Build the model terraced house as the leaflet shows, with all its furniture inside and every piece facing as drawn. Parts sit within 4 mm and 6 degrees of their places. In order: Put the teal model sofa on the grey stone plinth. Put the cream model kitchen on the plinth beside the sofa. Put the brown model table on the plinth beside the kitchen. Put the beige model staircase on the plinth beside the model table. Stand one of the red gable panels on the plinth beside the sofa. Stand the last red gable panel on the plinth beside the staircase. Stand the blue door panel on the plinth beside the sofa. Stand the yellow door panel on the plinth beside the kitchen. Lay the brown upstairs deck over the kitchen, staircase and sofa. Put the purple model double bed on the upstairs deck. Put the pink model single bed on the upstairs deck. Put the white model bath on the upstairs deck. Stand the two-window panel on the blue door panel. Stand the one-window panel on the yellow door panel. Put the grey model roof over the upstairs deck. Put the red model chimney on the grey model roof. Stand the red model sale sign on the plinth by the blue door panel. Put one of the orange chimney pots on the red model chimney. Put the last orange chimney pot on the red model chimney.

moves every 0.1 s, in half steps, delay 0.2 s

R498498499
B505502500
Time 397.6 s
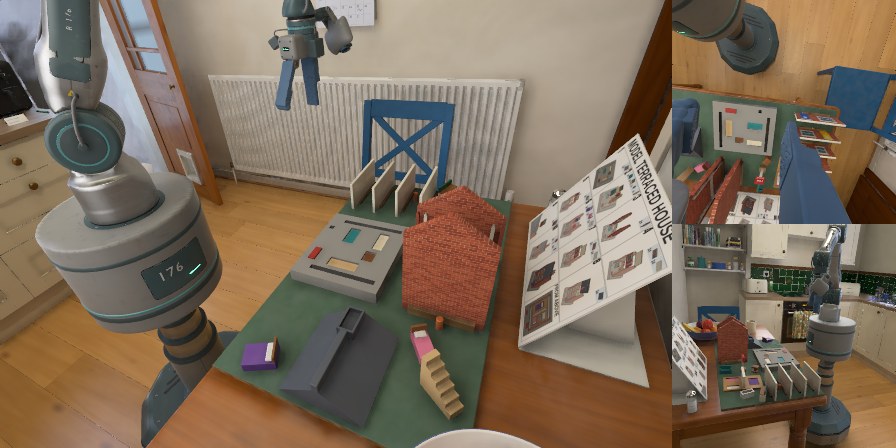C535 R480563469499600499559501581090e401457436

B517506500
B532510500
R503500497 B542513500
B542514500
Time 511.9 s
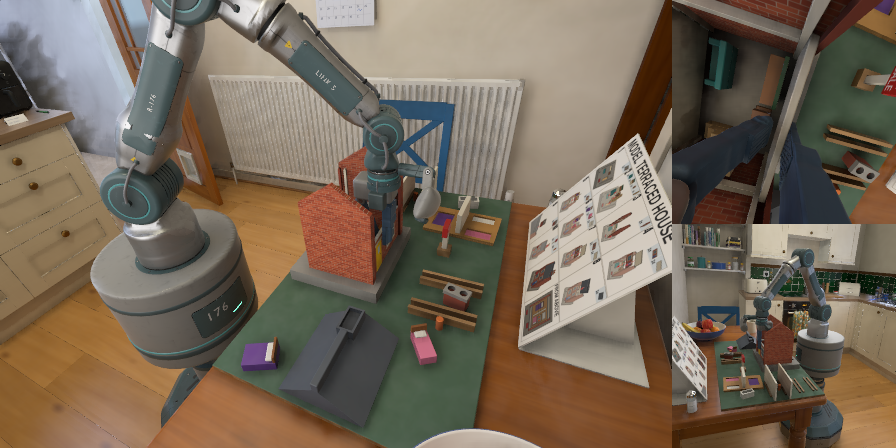C535 R516624407499600500589501455016e445496412

R498464499
R498446499
R498428499
R498414499
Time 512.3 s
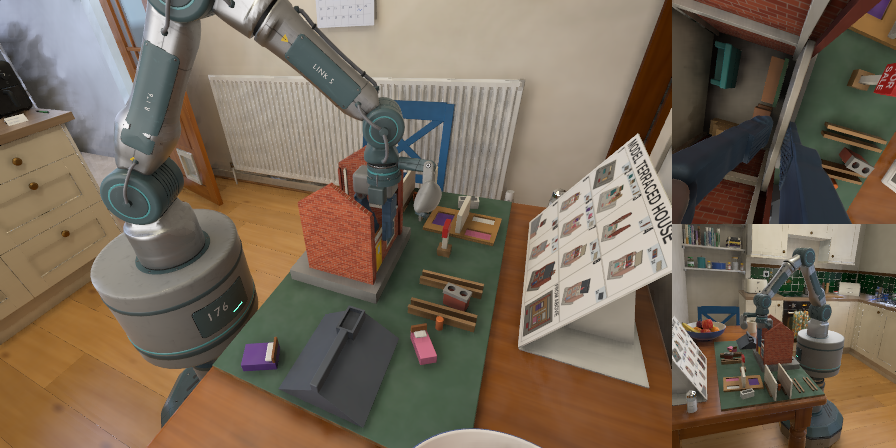C535 R516617407499600500589501455016e442493412

R506404505503500499500
R524400515509500495500
R547414527511502494512
R572440541514502493500
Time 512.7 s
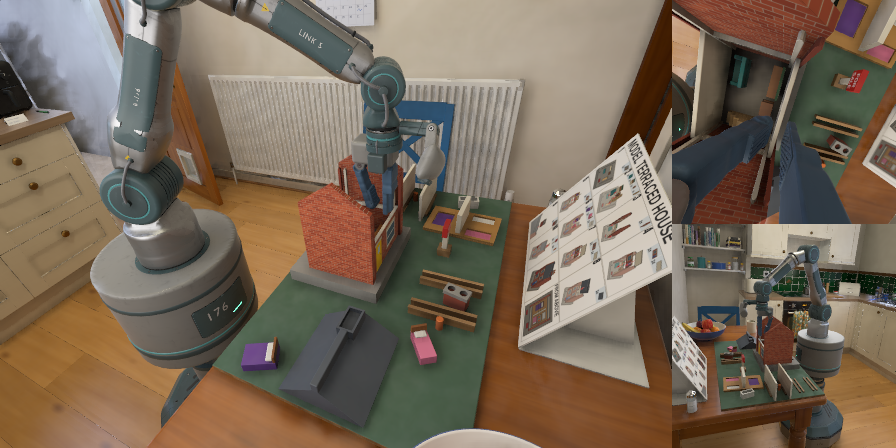C535 R518598408501600503589500455016e434489413

R589466551516502494500
R595484553517502492500
R596496554515502491500
R596506554515502491500
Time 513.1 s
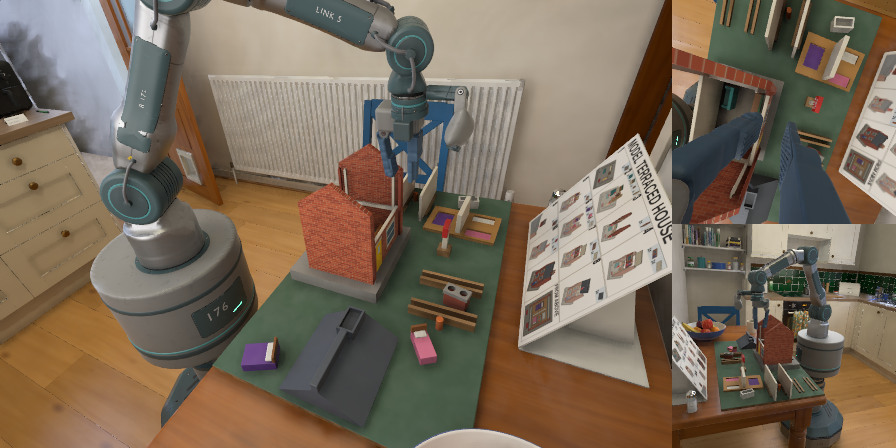C535 R536589418505599513588501453028e442494414

R594518555516502489500
R593530552516502489500
R585542549516502489500
R577560543516502489500
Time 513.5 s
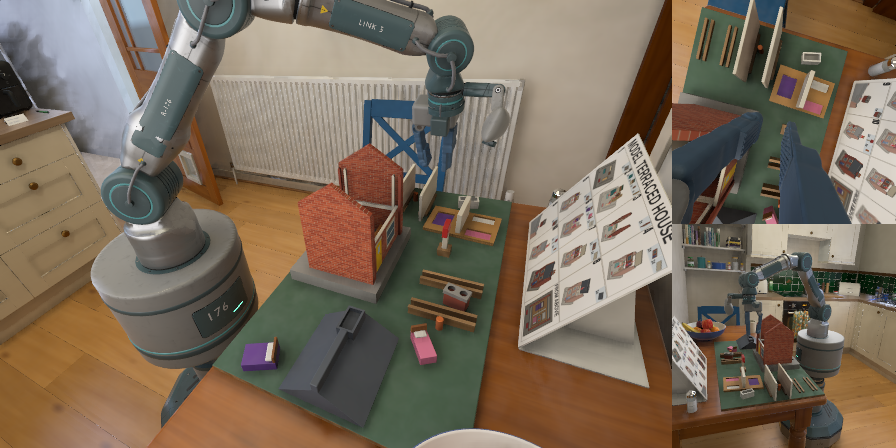C535 R556593430511597523588501452028e457504416

R563574537516502489500
R545582527514502489500
R528578517511502490500
R514568508510502493500
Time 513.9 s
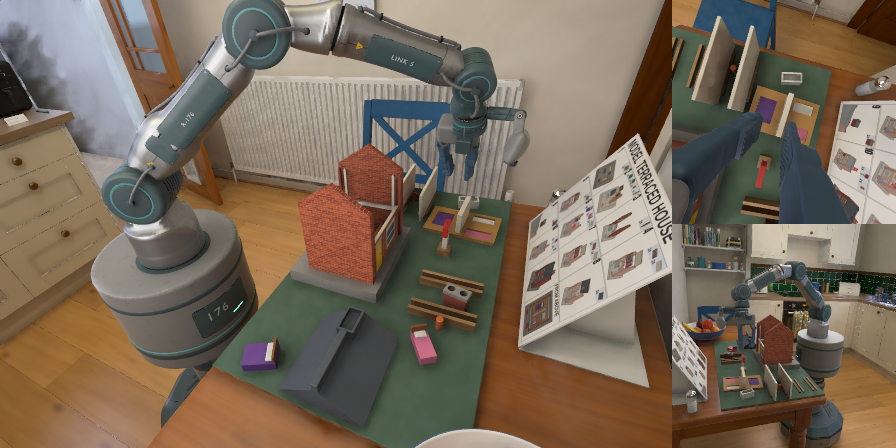C535 R570607438517593533587501451028e469516417

R505554502507502494500
R500542500
R498526499
R498514499
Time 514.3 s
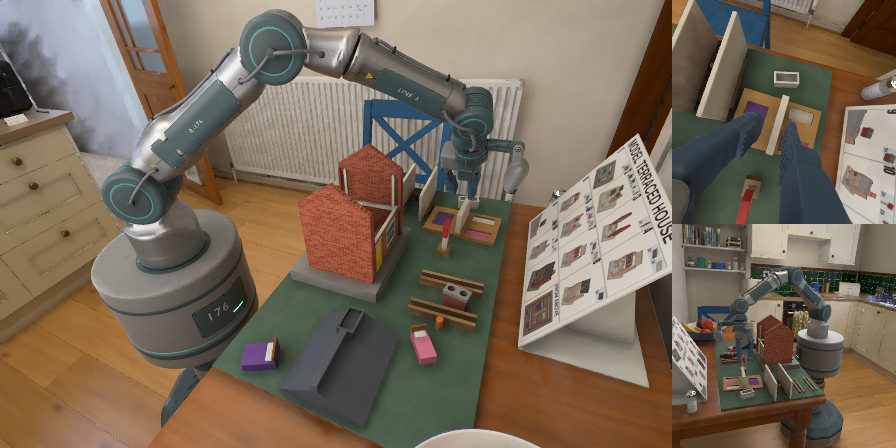C535 R572620439520591537587501451028e472521416

R497506501
hold
hold
hold
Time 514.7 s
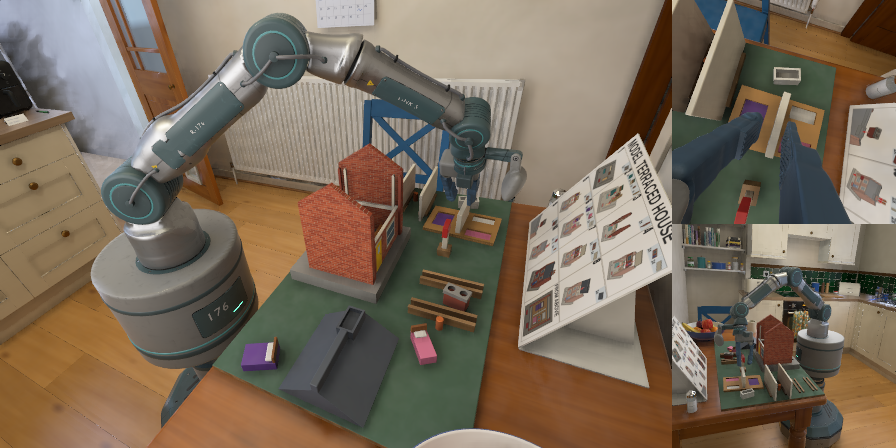C535 R572622439520591537587501450028e473522416

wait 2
R496500498
R496506498
R496516498
R498522499
R496526500
R496524500
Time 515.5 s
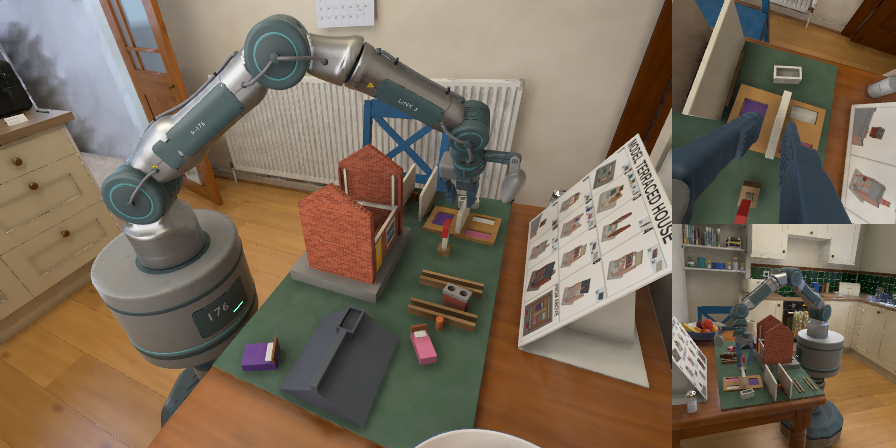C535 R572625439520591537587501450028e474524416

R496518500
R496510500
hold
R497498501
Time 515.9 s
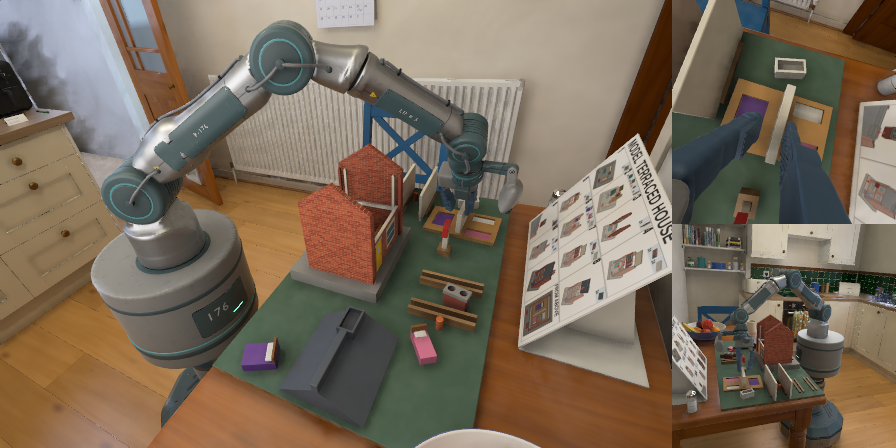C535 R572630439520591537587501451028e475525416

hold
R497498501500500500478
hold
hold
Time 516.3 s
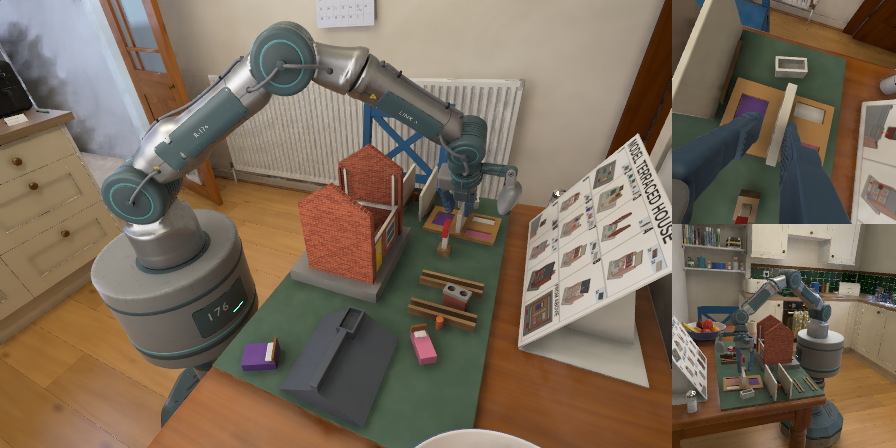C535 R572631439520591537587501450028e475525416

hold
hold
hold
hold
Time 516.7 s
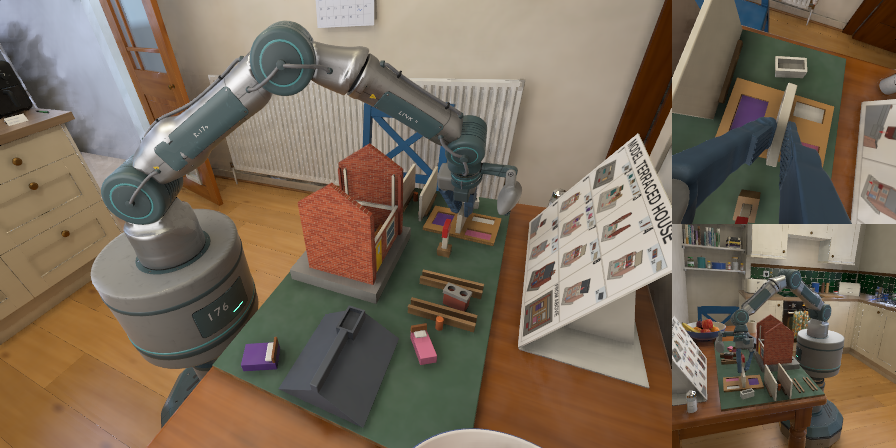C535 R572631439521591537587500450011e475525416

R498496499502500501500
hold
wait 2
R496486500
R496470500
